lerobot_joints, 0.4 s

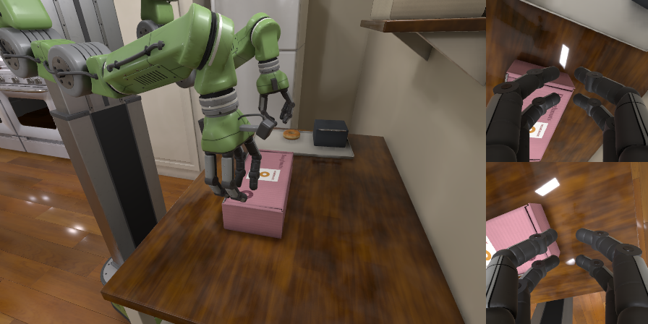R joints -5 -3 72 38 142 120 -125, 583 -144 174, 15 6 -99, 0 -100 -6, 20, tips 19 -18 147, 18 18 147, -18 18 147, -18 -18 147. L joints 1 -21 59 82 119 141 -20, 482 235 172, 17 11 -98, 77 61 21, 16, tips 19 16 147, 18 -17 146, -18 -16 146, -18 16 146. Torso joints 780. Base. Camera 800 -458 444, -48 73 -49, 84 54 -3
{"right_j1.pos": -4.7, "right_j2.pos": -3.4, "right_j3.pos": 72.0, "right_j4.pos": 38.0, "right_j5.pos": 141.9, "right_j6.pos": 120.1, "right_j7.pos": -125.4, "right_grip.pos": 16, "right_thumb_x.pos": 18.7, "right_thumb_y.pos": -18.1, "right_thumb_z.pos": 146.9, "right_index_x.pos": 18.4, "right_index_y.pos": 18.3, "right_index_z.pos": 146.9, "right_middle_x.pos": -18.4, "right_middle_y.pos": 18.2, "right_middle_z.pos": 146.7, "right_ring_x.pos": -18.4, "right_ring_y.pos": -17.9, "right_ring_z.pos": 147.0, "left_j1.pos": 1.4, "left_j2.pos": -20.9, "left_j3.pos": 59.0, "left_j4.pos": 81.7, "left_j5.pos": 118.8, "left_j6.pos": 140.7, "left_j7.pos": -20.5, "left_grip.pos": 13, "left_thumb_x.pos": 18.5, "left_thumb_y.pos": 15.7, "left_thumb_z.pos": 146.6, "left_index_x.pos": 18.4, "left_index_y.pos": -16.5, "left_index_z.pos": 146.3, "left_middle_x.pos": -18.4, "left_middle_y.pos": -16.0, "left_middle_z.pos": 146.4, "left_ring_x.pos": -18.4, "left_ring_y.pos": 16.0, "left_ring_z.pos": 146.5, "t1.pos": 779.9, "forward.pos": 0.0, "left.pos": 0.0, "turn_left.pos": 0.0}

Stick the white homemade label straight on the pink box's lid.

{"right_j1.pos": -3.1, "right_j2.pos": -2.9, "right_j3.pos": 71.7, "right_j4.pos": 38.0, "right_j5.pos": 142.1, "right_j6.pos": 119.9, "right_j7.pos": -125.4, "right_grip.pos": 16, "right_thumb_x.pos": 18.7, "right_thumb_y.pos": -18.1, "right_thumb_z.pos": 146.8, "right_index_x.pos": 18.4, "right_index_y.pos": 18.5, "right_index_z.pos": 147.2, "right_middle_x.pos": -18.4, "right_middle_y.pos": 18.6, "right_middle_z.pos": 147.4, "right_ring_x.pos": -18.4, "right_ring_y.pos": -17.8, "right_ring_z.pos": 147.1, "left_j1.pos": 1.3, "left_j2.pos": -20.8, "left_j3.pos": 58.9, "left_j4.pos": 81.7, "left_j5.pos": 118.8, "left_j6.pos": 140.7, "left_j7.pos": -20.4, "left_grip.pos": 13, "left_thumb_x.pos": 18.5, "left_thumb_y.pos": 15.5, "left_thumb_z.pos": 146.6, "left_index_x.pos": 18.4, "left_index_y.pos": -15.8, "left_index_z.pos": 146.5, "left_middle_x.pos": -18.4, "left_middle_y.pos": -15.3, "left_middle_z.pos": 145.8, "left_ring_x.pos": -18.4, "left_ring_y.pos": 16.0, "left_ring_z.pos": 146.4, "t1.pos": 779.9, "forward.pos": 0.0, "left.pos": 0.0, "turn_left.pos": 0.0}
